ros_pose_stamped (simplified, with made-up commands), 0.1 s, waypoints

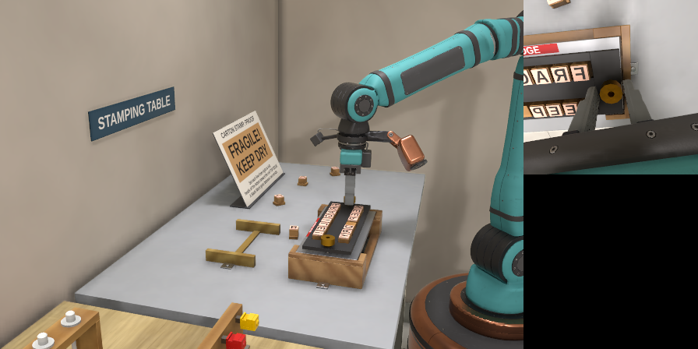R 525 187 91, 1 1 -100, -18 -98 -1, 34. Camera 714 1428 527, 1 -96 -29, -100 -1 -1
pose: {position: {x: 0.5253, y: 0.1868, z: 0.0914}, orientation: {x: -0.996, y: 0.089, z: -0.003, w: 0.003}}
gripper: {position: 0.0336}

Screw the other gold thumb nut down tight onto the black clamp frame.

pose: {position: {x: 0.5253, y: 0.1867, z: 0.0910}, orientation: {x: -0.998, y: -0.067, z: -0.002, w: 0.003}}
gripper: {position: 0.0205}
